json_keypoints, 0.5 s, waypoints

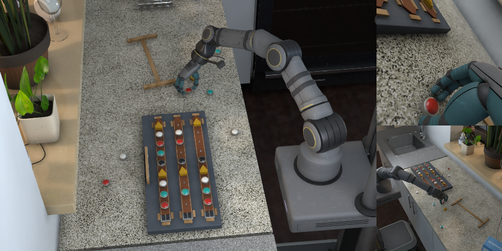R 436 -396 14, 0 0 -100, 93 36 0, 32, tips 13 17 104, 20 62 105, 5 62 105. Base. Camera 512 1194 1481, -3 -69 -72, -100 7 -3
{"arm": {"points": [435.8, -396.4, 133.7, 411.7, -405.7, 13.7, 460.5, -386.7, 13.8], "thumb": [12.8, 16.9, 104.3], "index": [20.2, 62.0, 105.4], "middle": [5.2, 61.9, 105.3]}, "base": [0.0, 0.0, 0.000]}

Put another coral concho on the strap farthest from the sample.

{"arm": {"points": [435.4, -397.0, 130.9, 424.5, -401.4, 10.9, 447.1, -392.5, 10.9], "thumb": [13.8, 32.8, 101.1], "index": [19.3, 50.6, 103.6], "middle": [5.3, 50.8, 103.0]}}
